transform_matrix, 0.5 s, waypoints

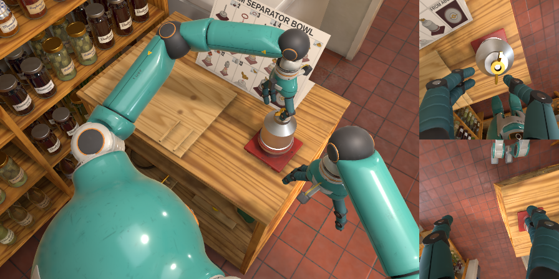R 386 -195 1075, 0 0 -100, 0 100 0, 126, tips 0 -75 146, 12 74 147, -12 74 147. L 546 65 1015, 0 0 -100, -24 -97 0, 50, tips 0 34 146, 12 -33 147, -12 -33 147. Base. Camera 16 -271 1814, 34 40 -85, 77 -64 0
right matrix: -1.000 0.000 0.000 0.386 0.000 1.000 0.001 -0.195 0.000 0.001 -1.000 1.075; gripper: 0.126; thumb: 0.000 -0.075 0.146; index: 0.012 0.074 0.147; middle: -0.012 0.074 0.147
left matrix: 0.970 -0.244 0.001 0.546 -0.244 -0.970 -0.002 0.065 0.002 0.002 -1.000 1.015; gripper: 0.050; thumb: 0.000 0.034 0.146; index: 0.012 -0.033 0.147; middle: -0.012 -0.033 0.147
base: 0.000 0.000 0.000

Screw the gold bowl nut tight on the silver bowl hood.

left matrix: 0.999 -0.033 0.000 0.559 -0.033 -0.999 -0.003 0.102 0.000 0.003 -1.000 1.015; middle: -0.012 -0.033 0.146
